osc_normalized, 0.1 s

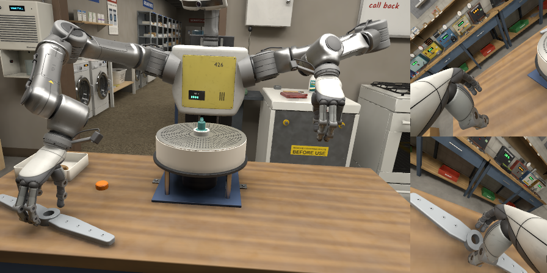R 782 -333 847, -1 0 -100, 93 -36 -1, 59, tips 12 11 135, 26 87 136, 7 86 136, -11 43 71. L 581 324 1016, 0 0 -100, -100 0 0, 58, tips 13 -14 134, 25 -88 136, 7 -88 136, -11 -43 71. Base. Camera 1382 57 1245, -95 -5 -31, -6 100 4

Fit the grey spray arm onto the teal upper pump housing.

[0.000, -0.001, -0.015, 0.000, 0.000, 0.000, -0.02, 0.000, 0.000, 0.000, 0.000, -0.014, 0.000, 0.000, -0.018, 0.000, 0.000, 0.000, 0.000, 0.000, 0.000, 0.000, 0.000, 0.000, 0.000, -0.11, 0.000, 0.000, 0.000, 0.000, 0.000, 0.000, 0.000, 0.000, 0.000, 0.000, 0.000, 0.000, 0.000, 0.000, 0.000]
